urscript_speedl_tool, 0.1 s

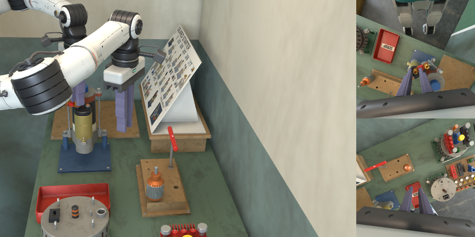R -99 556 997, 0 100 0, -36 0 -93, 19. L -265 609 1229, 0 100 0, -63 0 77, 23. Base. Camera 846, 3 47 88, 100 -7 0

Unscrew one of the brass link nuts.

speedl(in_tool([0.000, 0.000, 0.000, 0.00, 0.00, 0.00]), a=5) # right
rq_move(217) # right
speedl(in_tool([-0.001, -0.001, -0.004, 0.01, 0.00, 1.58]), a=5) # left
rq_move(209) # left
set_base([0.000, 0.000, 0.00])
